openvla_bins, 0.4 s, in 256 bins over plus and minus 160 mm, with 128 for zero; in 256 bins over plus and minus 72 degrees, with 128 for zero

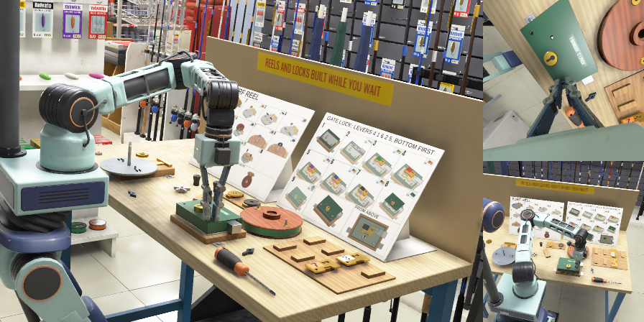R -71 119 1593, -10 96 25, 93 0 37, 9. Base. Camera 1480, 9 -96 -27

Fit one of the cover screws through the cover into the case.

127 127 128 128 128 128 35 128 128 128
